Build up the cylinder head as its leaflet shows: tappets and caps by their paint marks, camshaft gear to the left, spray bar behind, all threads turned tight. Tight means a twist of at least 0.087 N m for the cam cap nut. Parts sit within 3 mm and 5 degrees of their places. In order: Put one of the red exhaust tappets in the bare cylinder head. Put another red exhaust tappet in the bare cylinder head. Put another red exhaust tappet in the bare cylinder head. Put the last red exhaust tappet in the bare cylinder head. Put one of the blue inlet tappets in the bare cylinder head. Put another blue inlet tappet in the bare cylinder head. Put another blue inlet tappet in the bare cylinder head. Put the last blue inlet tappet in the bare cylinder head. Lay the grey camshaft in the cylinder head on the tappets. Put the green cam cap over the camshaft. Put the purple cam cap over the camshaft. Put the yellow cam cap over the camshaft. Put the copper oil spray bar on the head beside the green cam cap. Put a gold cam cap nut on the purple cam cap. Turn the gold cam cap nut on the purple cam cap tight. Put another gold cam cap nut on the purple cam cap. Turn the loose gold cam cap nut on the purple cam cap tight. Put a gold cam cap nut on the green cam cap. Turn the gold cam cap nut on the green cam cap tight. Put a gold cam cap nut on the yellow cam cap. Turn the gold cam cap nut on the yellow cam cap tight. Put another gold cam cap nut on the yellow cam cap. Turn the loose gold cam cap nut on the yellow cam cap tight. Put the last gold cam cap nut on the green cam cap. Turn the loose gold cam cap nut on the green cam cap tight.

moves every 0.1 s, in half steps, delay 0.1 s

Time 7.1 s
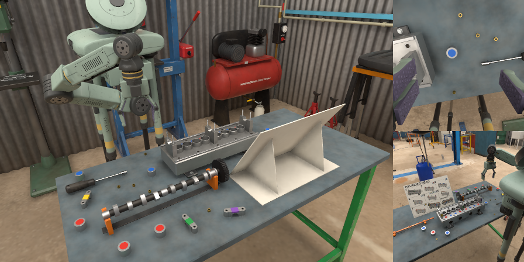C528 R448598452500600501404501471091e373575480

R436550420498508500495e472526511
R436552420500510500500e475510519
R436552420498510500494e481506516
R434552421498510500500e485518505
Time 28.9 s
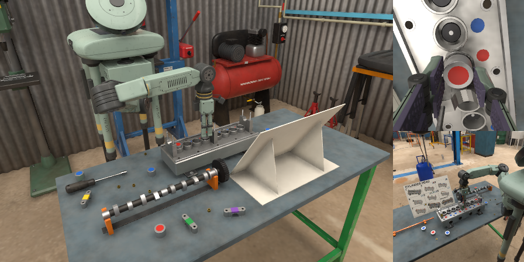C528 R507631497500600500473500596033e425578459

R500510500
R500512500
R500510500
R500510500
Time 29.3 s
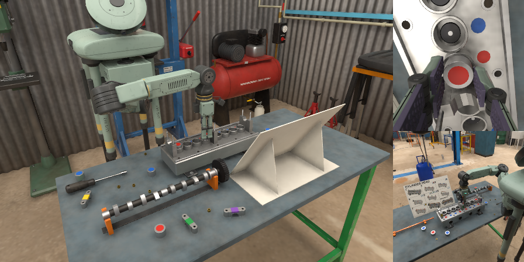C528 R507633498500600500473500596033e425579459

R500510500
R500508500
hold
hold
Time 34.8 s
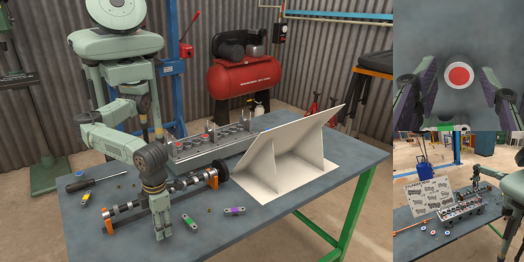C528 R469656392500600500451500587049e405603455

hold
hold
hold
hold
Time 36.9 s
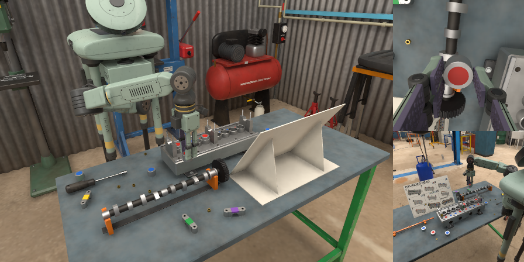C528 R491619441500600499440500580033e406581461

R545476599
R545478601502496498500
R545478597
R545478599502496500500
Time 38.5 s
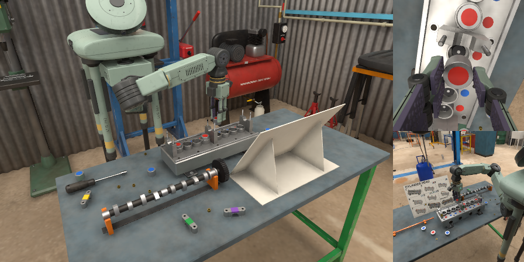C528 R520620505500600500431500572033e443576462

R500550500
R500534500
R500518500
hold
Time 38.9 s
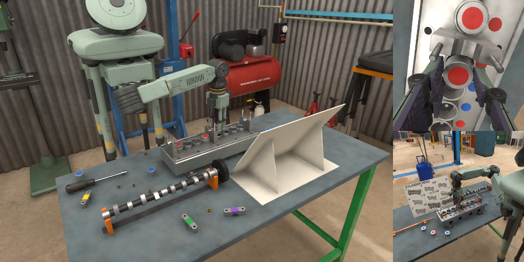C528 R520630505500600500431500572033e443580460

hold
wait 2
R498502500
R498506500
R498510500
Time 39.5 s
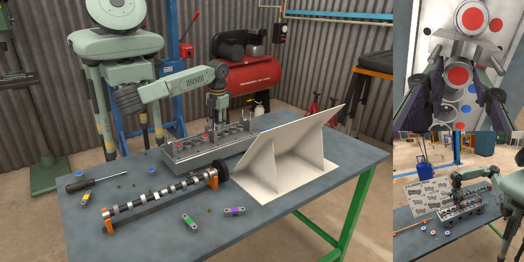C528 R520630505500600500431500572033e443581460

R500512500
R500512500
R500512500
R500510500
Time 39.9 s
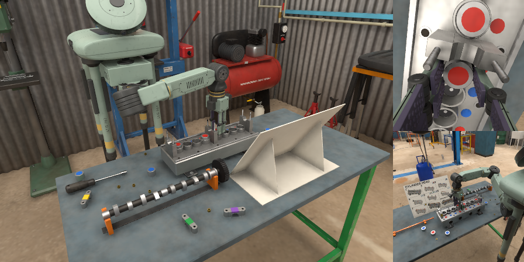C528 R520633505500600500431500572033e443582459

R500510500
R500510500
R500508500
hold
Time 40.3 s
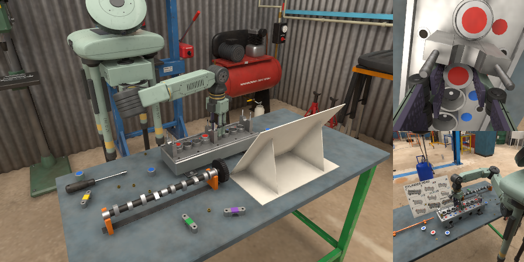C528 R520635505500600500431500572033e443583459

hold
R500500500
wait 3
R500500500500500500510
R500500500500500500507
hold
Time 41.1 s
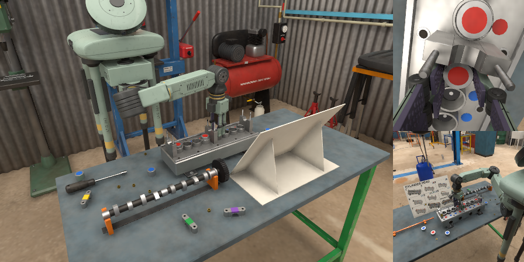C528 R520635505500600500431500572035e443583459

hold
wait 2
R500490500
R500474500
R500448500
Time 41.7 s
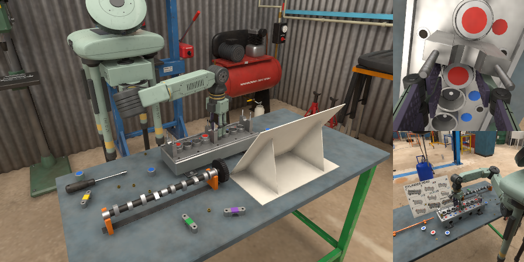C528 R520635505500600500431500572041e443582459

R500426500
R500412500
R503414506
R518432521500504500500
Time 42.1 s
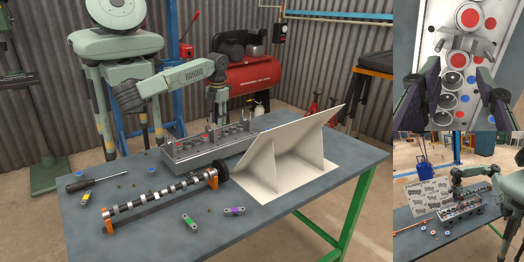C528 R520621505500600500431500572041e443577462

R536452540500506500503
R556476561500506500500e584498527
R569492577500506500500e602508532
R575506584500506500500e598500545
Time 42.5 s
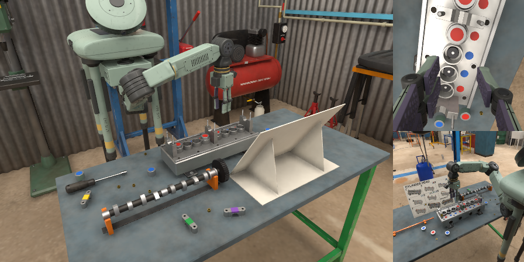C528 R527609513500600500433500574044e452571467

R575508584500506500500e590490554
R574508582500506498500e592508554
R574510582500506498500e596522555
R575514584500506498503e589518563
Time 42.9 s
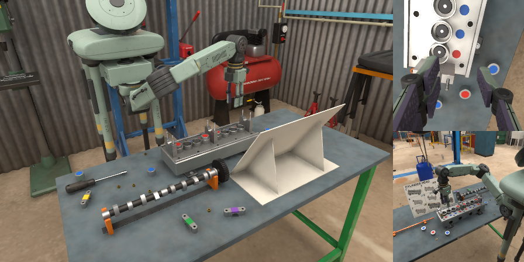C528 R542610530499600500437500577044e472572477

R575514584500508498500e578508571
R574522580500508498500
R569538573502508498500
R556564561502508498500
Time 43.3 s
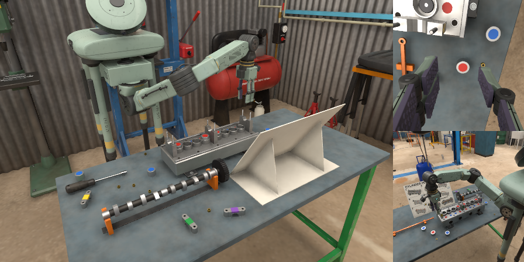C528 R557614547499600499441500580047e490575492

R541586543500508498500
R522604522500508498500
R509608506502506498503
R502602500502506498500
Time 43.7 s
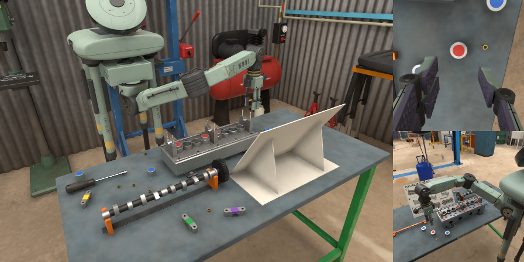C528 R566630556499600499445500584047e499582499

R500592500
R500566500500504498500
R500542498
R500518498
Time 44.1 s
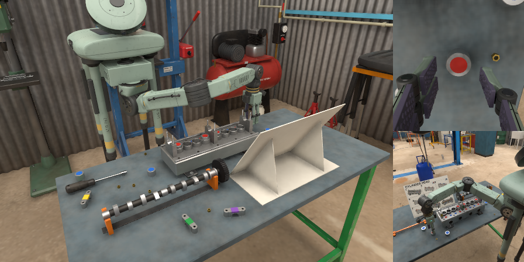C528 R567649557500600499448500586050e500590496

hold
hold
R500508502
R500516502
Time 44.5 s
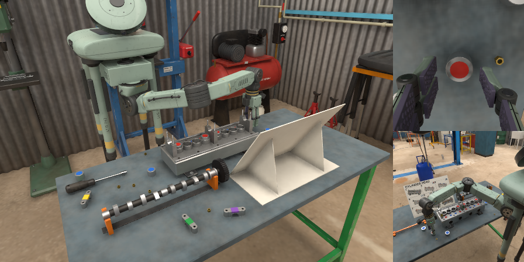C528 R567651556500600500449501586050e500591495

R500522502
R500520500
R500512500
hold
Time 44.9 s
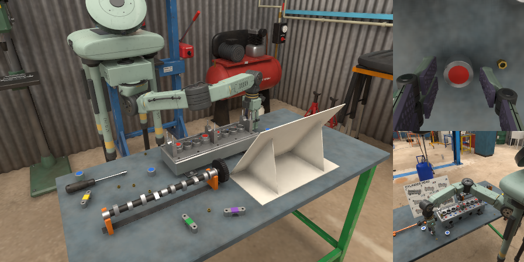C528 R567655557500600500449501586050e500593495

R500500500
R500500500500500500480
hold
hold
hold
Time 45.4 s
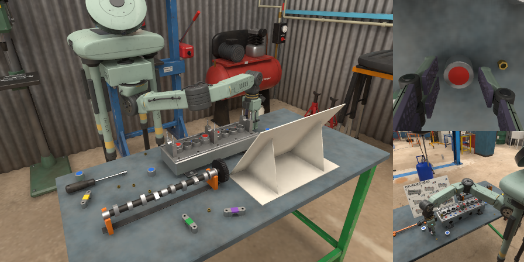C528 R567655557500600500449501586043e500593495

hold
hold
hold
hold
R500488500
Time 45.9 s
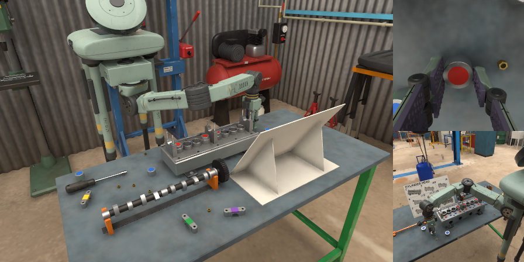C528 R567655557500600500449501586033e501593495

R500472500
R500442498502502500500
R497418496500506500500
R494400491500508500500
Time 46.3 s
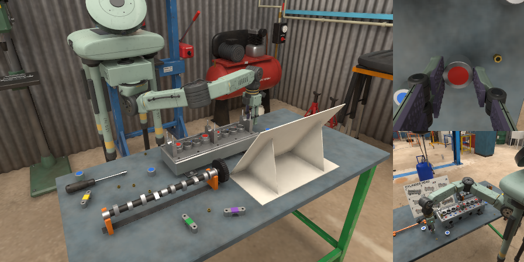C528 R567647556501600500449500586033e500590495

R491392485500508502500
R487394474500510502500
R481396463500512500500
R474404448500512500500
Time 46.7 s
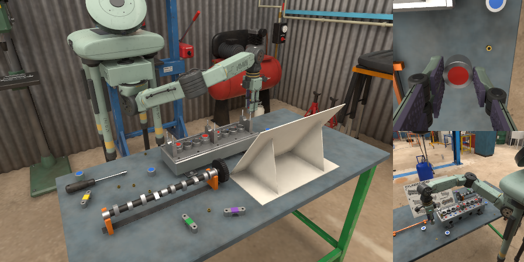C528 R564625552500600500456500590033e496580496

R468418437500512500500
R461434424500510502500
R455448413498510502500
R452466407498510502500
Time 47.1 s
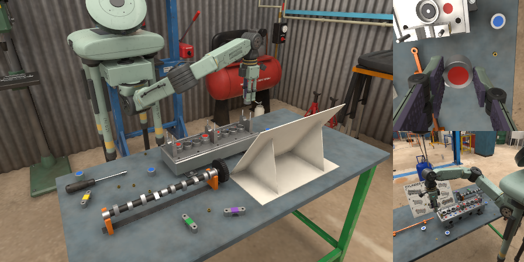C528 R557609538501600501463500593033e487572490

R456486415500510502500
R467518435500512500500
R480546459500510500500
R490568481498506502500
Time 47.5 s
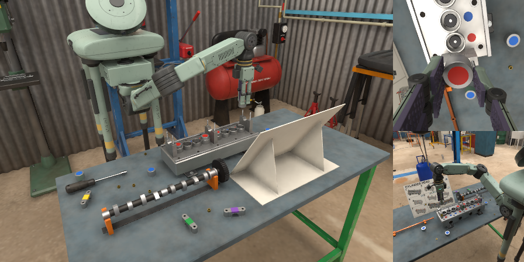C528 R549608523501600500471500596033e474571479

R497576494
R500578500
R500568500
R500552500
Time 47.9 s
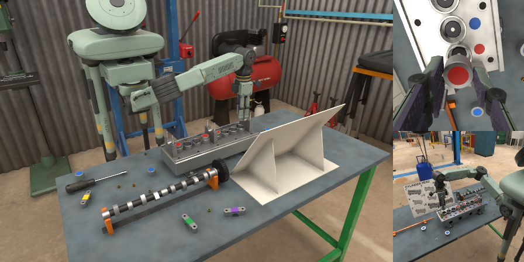C528 R548624521499600500472500596033e473576475

R500536500
R500518500
R500506500
hold
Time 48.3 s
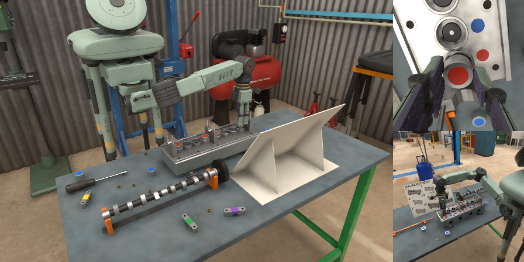C528 R548630521500600500472500596033e473580473

hold
R500500500
R500504502
R498508502
R498510502
R500510500
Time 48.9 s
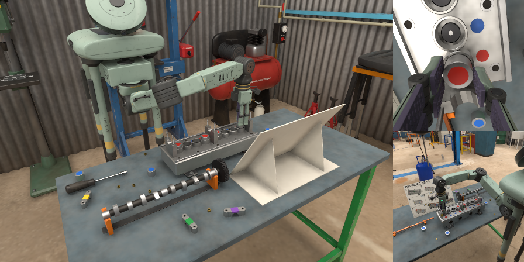C528 R548631522500600500472500596033e473580473

R500510500
R500510500
R500508500
R500510500
